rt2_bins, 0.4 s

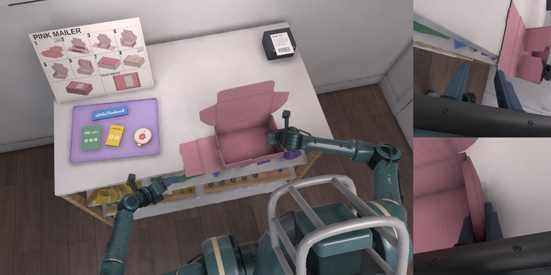R 520 -122 823, 55 1 -84, 1 -100 0, 10. L 415 317 808, 42 -71 -56, 0 -62 79, 40. Base. Camera 24 242 2032, 40 -7 -91, -22 -98 -2

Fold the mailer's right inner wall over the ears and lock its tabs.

0 128 128 144 128 128 128 232 128 128 128 128 128 128 163 128 128 128
